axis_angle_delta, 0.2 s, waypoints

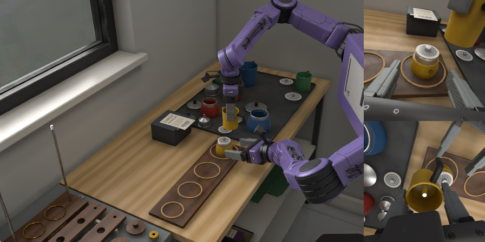R 498 -150 152, -1 -1 -100, 5 100 -1, 58. L 482 -69 53, 73 -61 -31, -64 -77 0, 78. Camera 592 1180 940, 5 -85 -52, -100 -3 -5

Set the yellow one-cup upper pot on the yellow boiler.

right position: 2.1 4.2 -1.0; rotation: 0.01 -0.02 1.00 20.5; gripper: 4.8
left position: 0.0 0.0 0.0
